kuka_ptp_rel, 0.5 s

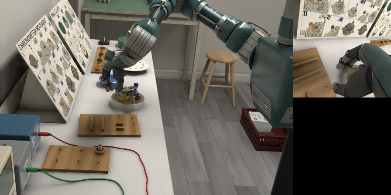R joints 119 38 -120 111 76 -95 120, 526 -181 124, -4 -5 -100, 60 -80 2, 26, tips 15 26 125, 24 67 125, 6 67 125, -10 40 66, -21 39 60. Torso joints 643. Camera 600 920 623, -15 -89 -43, -99 13 8

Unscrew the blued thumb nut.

PTP_REL {A1 3.69, A2 2.88, A3 -4.44, A4 -1.73, A5 12.91, A6 -8.81, A7 23.65}
GRIP(25.9)
SET_torso({t1 1.1})
